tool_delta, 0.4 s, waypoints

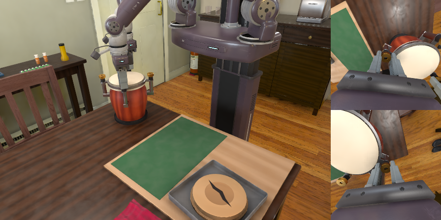R -184 384 1061, -1 100 -1, -60 0 80, 27. L -176 383 854, 1 100 0, -32 0 95, 26. Base. Camera 597, -1 51 86, 100 3 0

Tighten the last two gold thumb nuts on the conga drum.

R500499500500500498511 L500500500499499499512 B500500500
